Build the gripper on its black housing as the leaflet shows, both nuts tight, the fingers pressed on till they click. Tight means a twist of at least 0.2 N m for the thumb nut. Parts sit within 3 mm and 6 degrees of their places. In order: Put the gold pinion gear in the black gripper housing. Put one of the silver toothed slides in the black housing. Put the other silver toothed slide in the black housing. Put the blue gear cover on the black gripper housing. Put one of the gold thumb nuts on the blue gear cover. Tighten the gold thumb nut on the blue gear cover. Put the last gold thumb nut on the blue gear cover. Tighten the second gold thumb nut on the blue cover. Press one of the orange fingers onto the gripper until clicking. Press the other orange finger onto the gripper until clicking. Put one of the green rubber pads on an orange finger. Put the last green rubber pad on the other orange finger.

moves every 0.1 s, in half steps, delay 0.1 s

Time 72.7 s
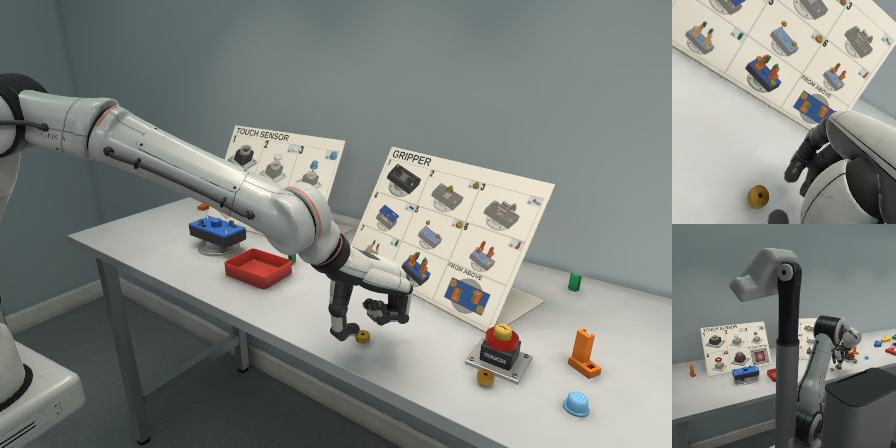C522 R518619427503600502586496551021t524537655i524596656m509561605r486557594l470555584e393521410

hold
hold
R497496503
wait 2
R491510514501500498500
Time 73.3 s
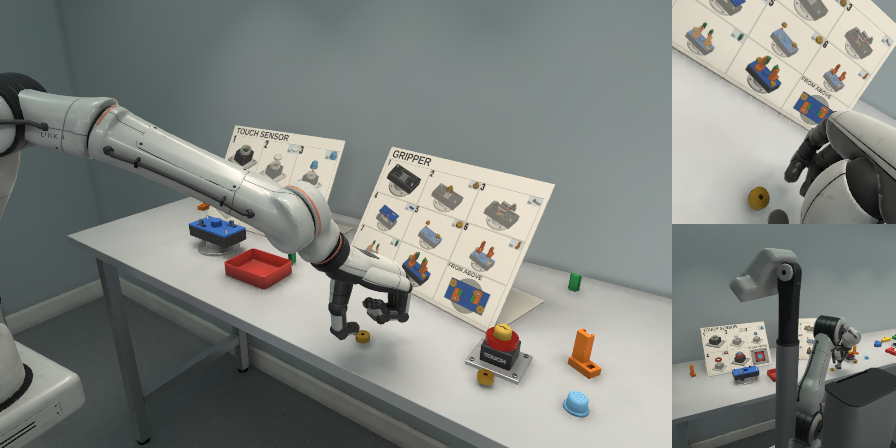C522 R518619427503600502586496551021t524537655i524596656m509561605r486557594l470555584e393520410

R487522525
R488530521500500497500
R495530509
R499526502
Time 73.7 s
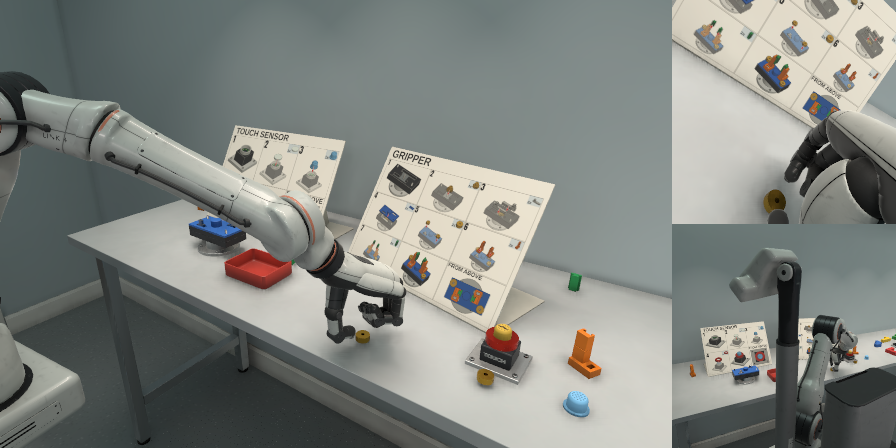C522 R516625431505600502586495551021t524537655i524596656m509561605r486557594l470555584e393520411

R497520500
R497510500
hold
hold
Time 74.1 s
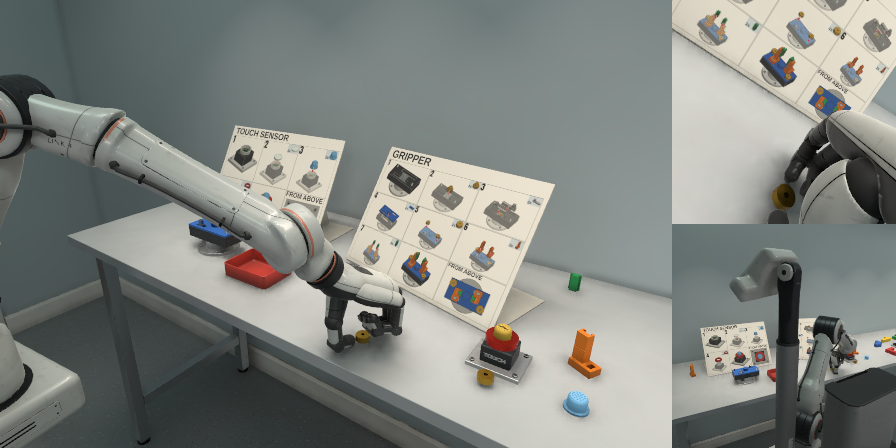C522 R516628431505600502586495551021t524537655i524596656m509561605r486557594l470555584e394521411

Rt500503500i500497500
Rt500505500i501495500
hold
Rt500503500i501495500
Ri500495500
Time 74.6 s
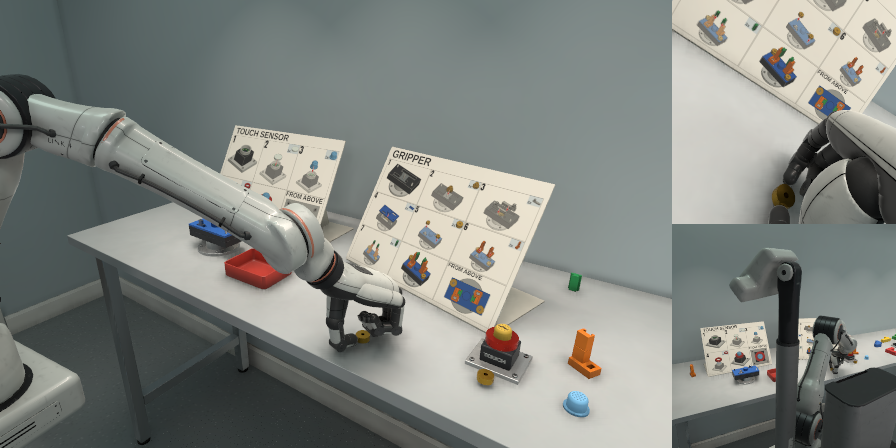C522 R516628431505600502586495551013t524542655i525591656m509561605r486557594l470555584e394521411

Rt500502500i500495500
Rt500503500i500495500
Rt500499500i500499500
Rt500501499i500498499m500500499r500500499l500501499
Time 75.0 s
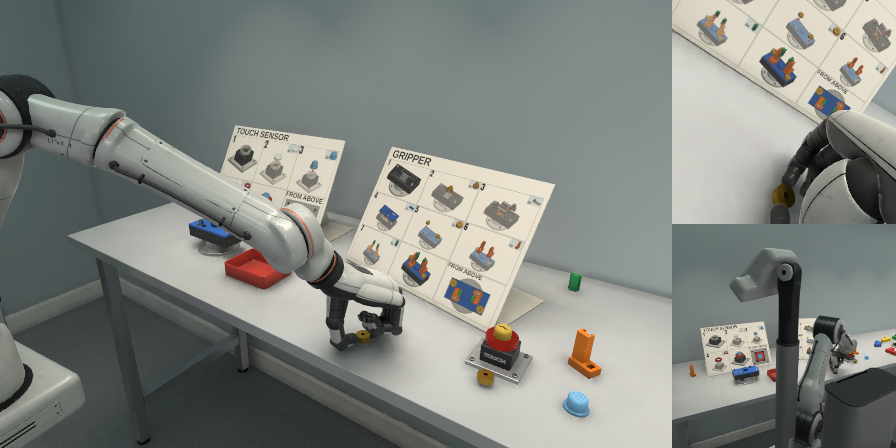C522 R516628431505600502586495551010t524543655i525587657m509561605r486557594l470555584e394521411

Rt501503498i501496498m500500495r500500496l501500496
Rl501501496
Rt501505498i501495498m500500495r500500496l501501496
Rt500505499m500500496r500500496l501501496
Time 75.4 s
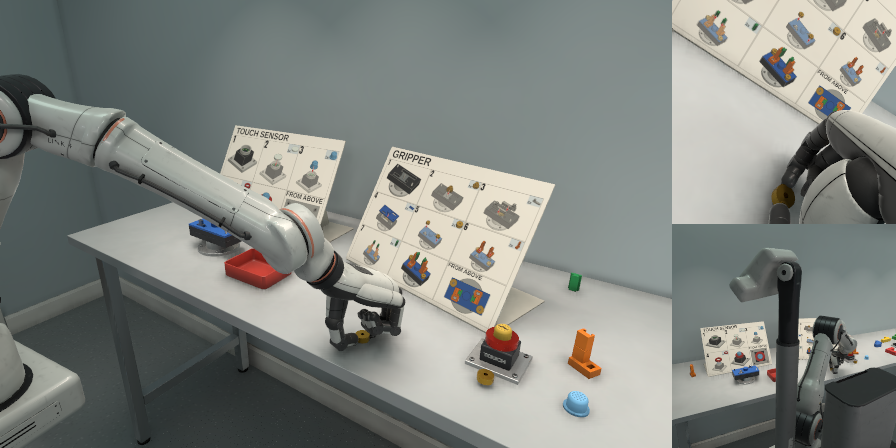C522 R516628431505600502586495551009t525543654i525586656m509562599r486557590l470556580e394521411

R497490500m500500496r500500496
R497480500m500500496r500501496l500501497
R498462499m500500496r500501496l500501497
R498452499500498500500m500500496r499501496l500501497
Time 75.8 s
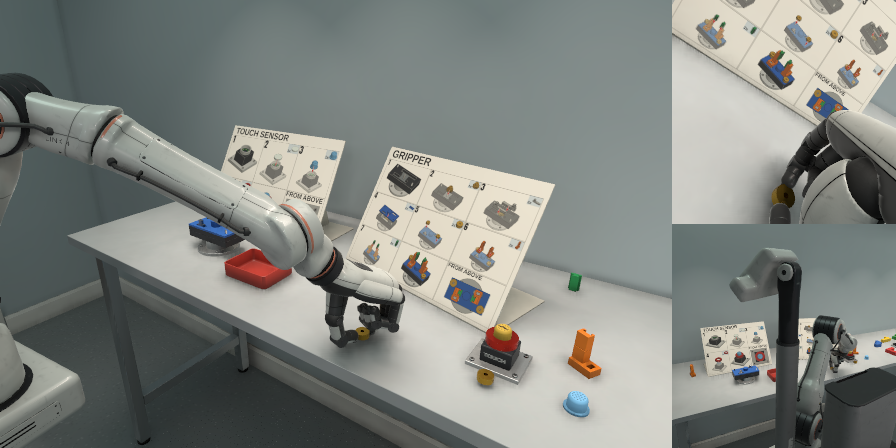C522 R516625431505600502586495551009t524543655i525586656m509562594r487558584l470558576e393520411

R497464500m500501496r499501496l500501497
hold
Rm500502498r500502498l500501498
hold
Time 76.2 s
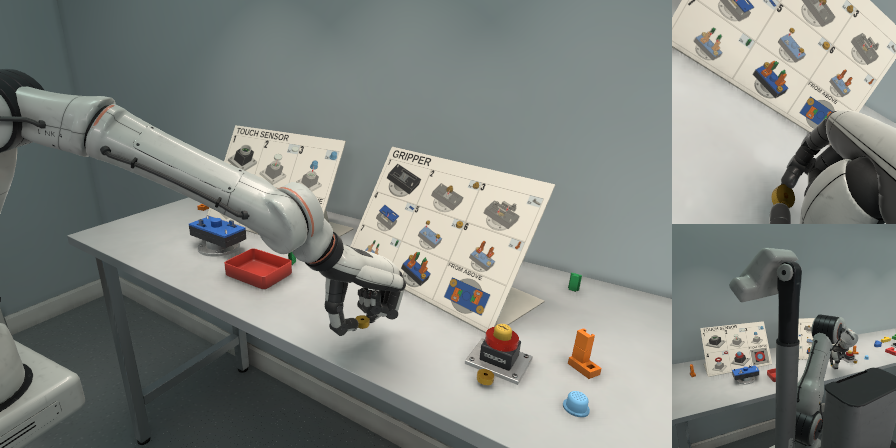C522 R516620431505600502585495552010t524543655i525586656m509563590r486559581l469559573e391519411

R496494502
R486474514500502500500r499502499
R472452531
R452430551500504500500
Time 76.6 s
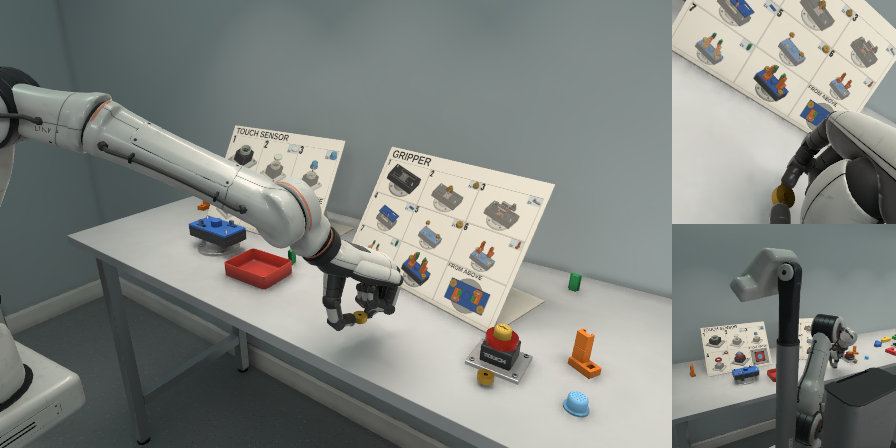C522 R514615434505600503586494551010t524543655i525586656m509564589r486561579l469559572e387517412

R438424568500506500500
R429430579500506500500
R423444586499504502500
R419456591499504502500
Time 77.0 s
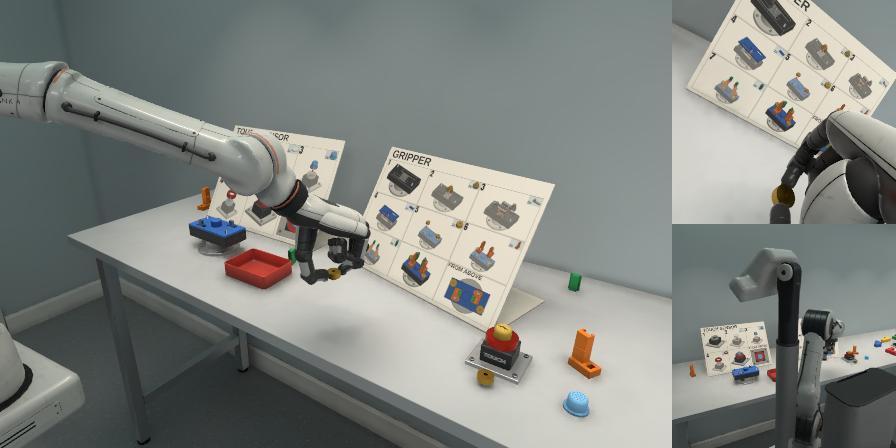C522 R499601451506600502588494547010t524543655i525586656m509564589r485561579l469559572e370511416

R416464594500504503500
R415472596500504503500
R414478597500504503500
R415484596500504503500
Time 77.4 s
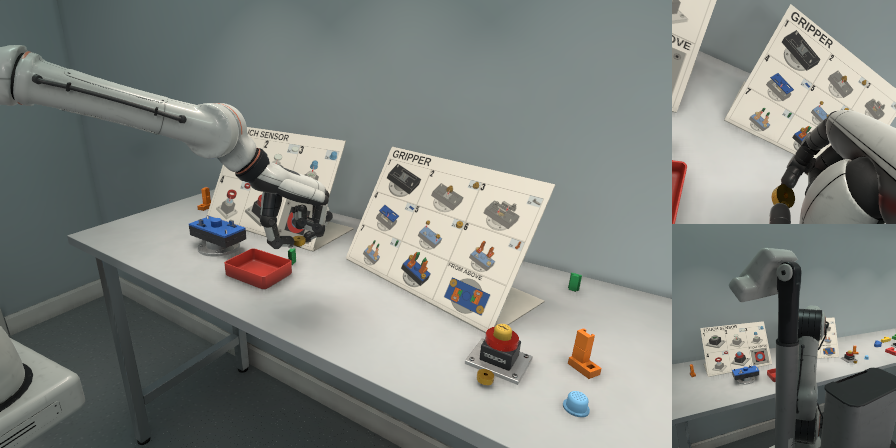C522 R482595472506600502590494544010t524543655i525586656m509564589r485561579l469559572e356508416

R415488596500504503500
R416490597500504503500
R416492597
R415496596502502501500
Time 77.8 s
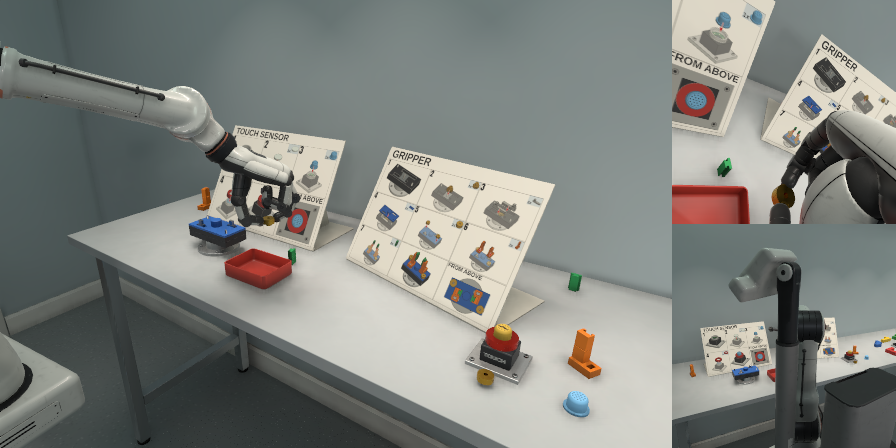C522 R464592493506600501591494541010t524543655i525586656m509564589r485561579l469559572e349507415

R415498596500504503500
R415502596500504503500
R418504595500504503500
R415510596502504504500
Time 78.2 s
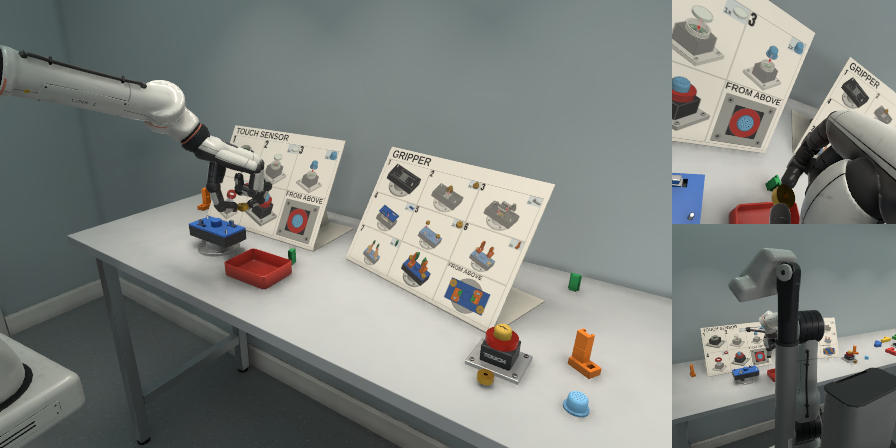C522 R445593514506600500593494537010t524543655i525586656m509564589r485561579l469559572e350507417

R415514596502504504500
R417524593500504503500
R423530589502504501500
R433538577502504501500
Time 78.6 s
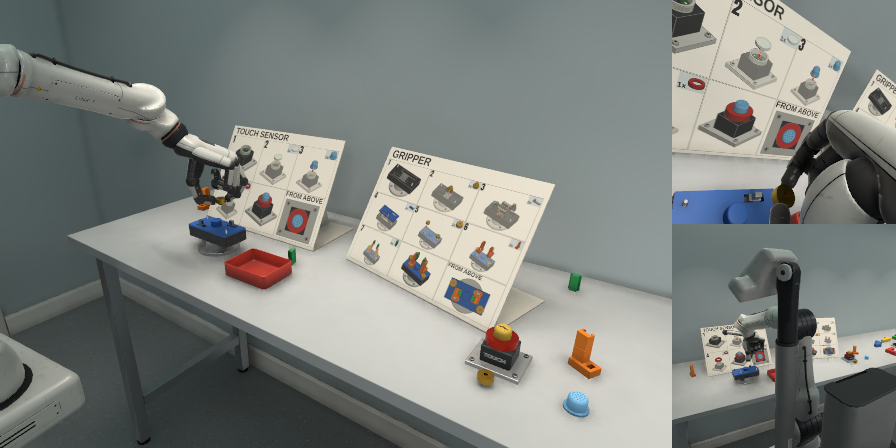C522 R428597535506600500594494534010t524543655i525586656m509564589r485561579l469559572e353509427

R444540560
R461534543500502503500
R477524525
R489512509
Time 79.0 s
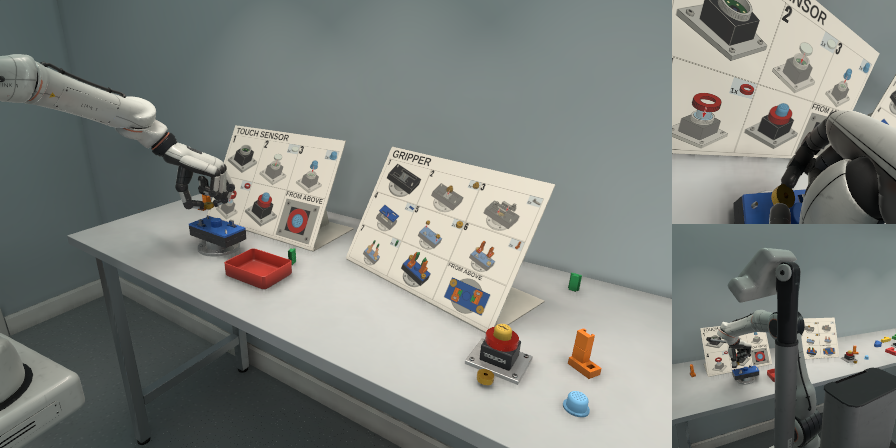C522 R419605546506600500595495532010t524543655i525586656m509564589r485561579l469559572e354511436

Rt502505498
hold
hold
hold
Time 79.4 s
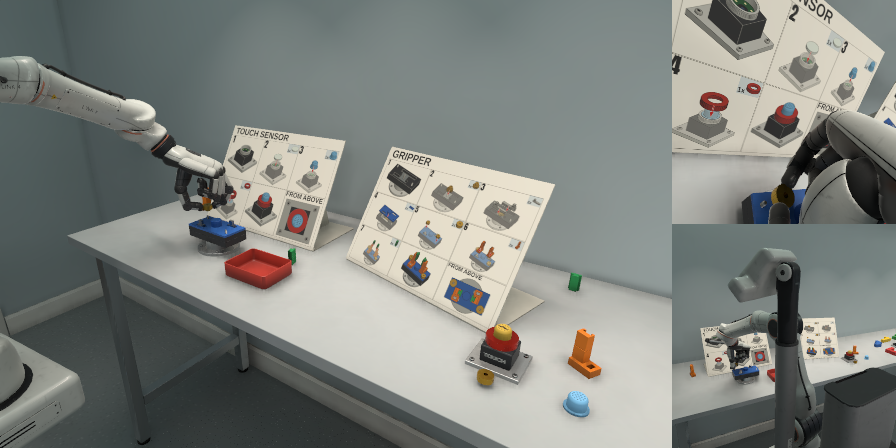C522 R418606546505600500595495532010t525544655i525586656m509564589r485561579l469559572e354511437

hold
R503498497
hold
R501498496
hold
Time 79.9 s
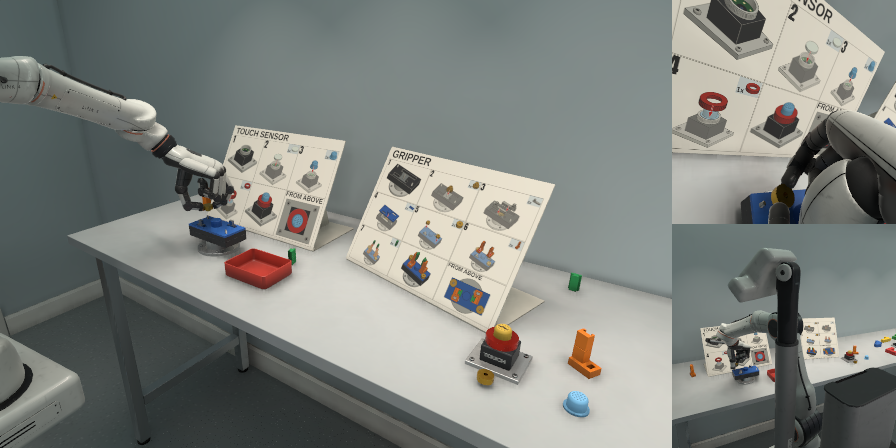C522 R418606546505600500595495532010t526544655i525586656m509564589r485561579l469559572e354511436

hold
hold
R498498499
R497500503501500498500
R495500506
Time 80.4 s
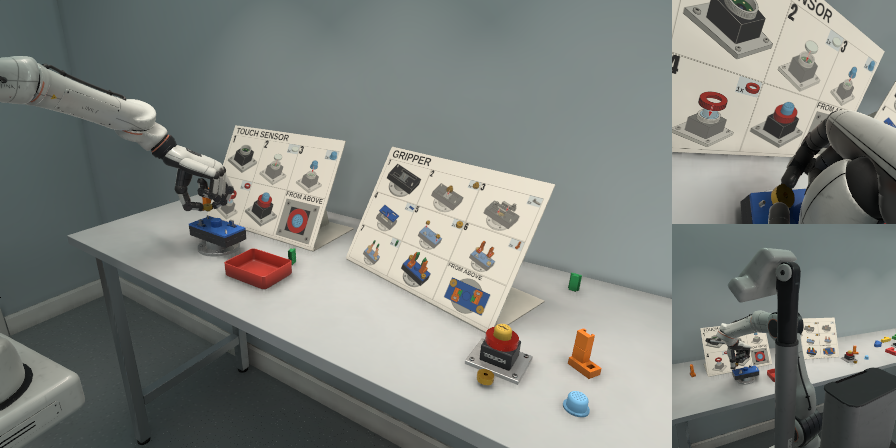C522 R418606546505600501595495532010t526544654i525586656m509564589r485561579l469559572e354511436

R493500505
R495500503
R497504503498500499500
R497506503
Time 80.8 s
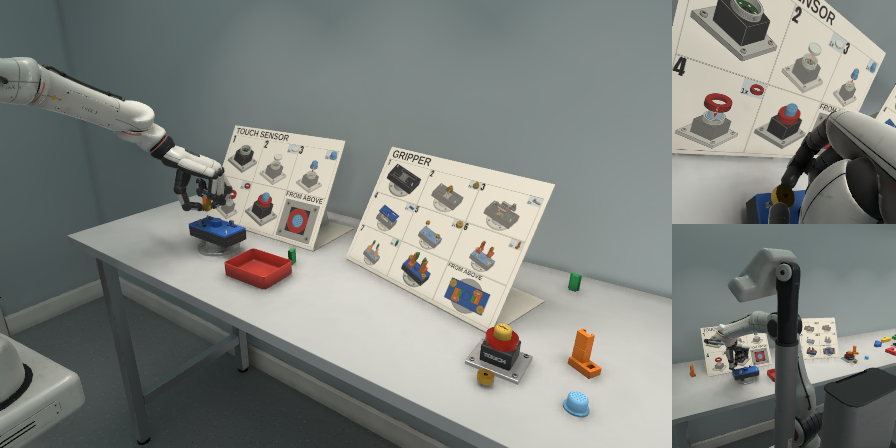C522 R417606547506600500595494532010t526544655i525586656m509564589r485561579l469559572e354511438

R497506500
R498506499501500498500
R500508497
R500506497
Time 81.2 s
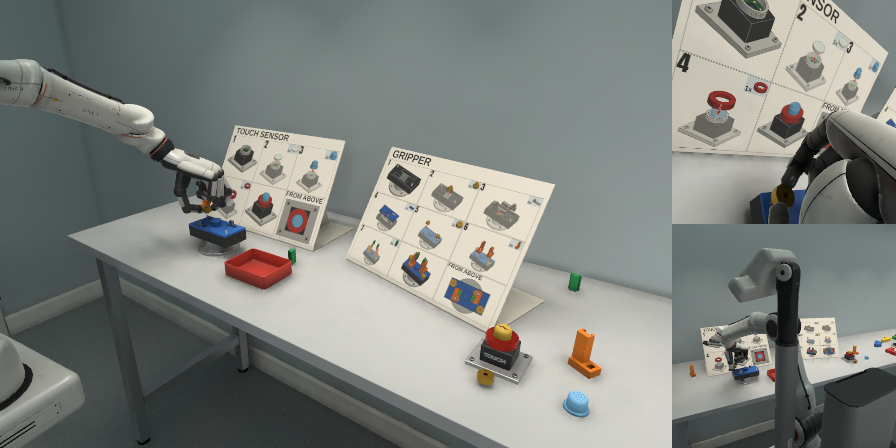C522 R417609548507600500595493532010t526544655i525586656m509564589r485561579l469559572e354511439

R501504498
R501506498
R500506497
R500506497
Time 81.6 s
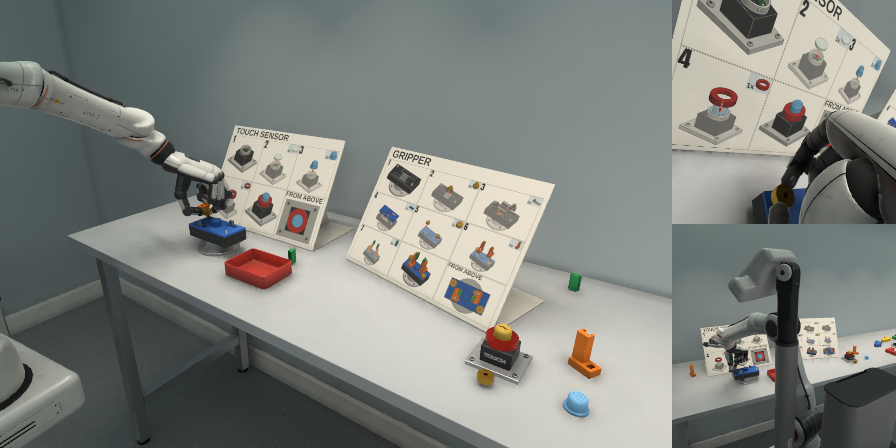C522 R417610548507600500595493532010t526544654i525586656m509564589r485561579l469559572e354512439

R500506497
hold
R501500498
hold
R500498497
Rt499505499
hold
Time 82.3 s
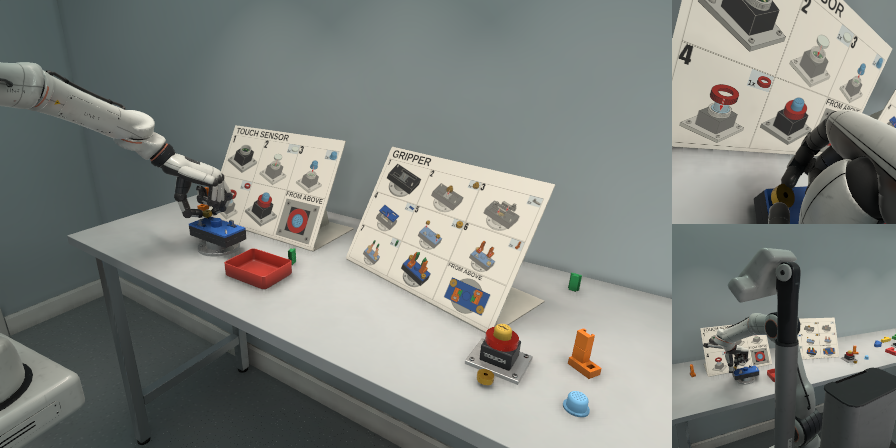C522 R417611548507600500595493532011t525543655i525586657m509564589r485561579l469559572e354512439

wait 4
Rt500502499i500498499
Rt500499500i500500501
Ri500501500
Rt500498500i500502500
Rt500498500i500502499
Rt500496500i500503500
Ri500504500m500499502r500499501l500499501
Rt499499500i499504500m500499508r501496504l500498505
Rt499501500m500499508r501497509l501496506
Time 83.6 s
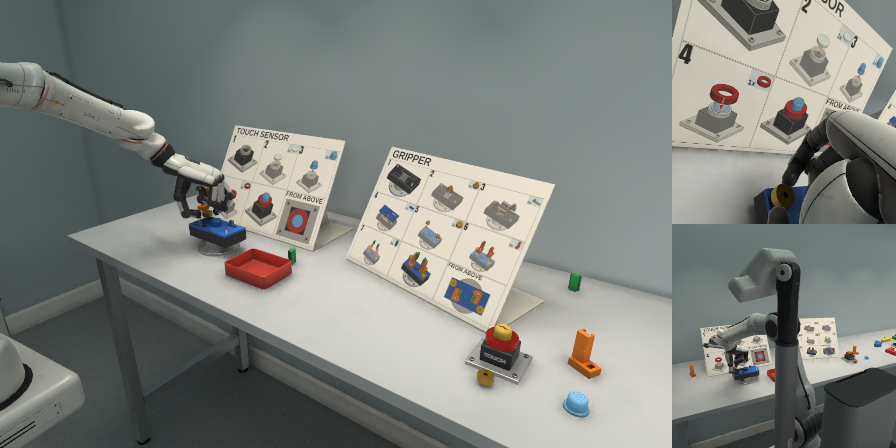C522 R417611548507600500595493532017t525539655i525591656m509563591r486560580l469559572e354512439

R500498500m499500509r500500507l501498507
R488498505502500501500t500501500m499499508r500500504
R469496516502500504500m500499506r499500503l501500502
R472496505502500504500m500500503r500500503l501500502
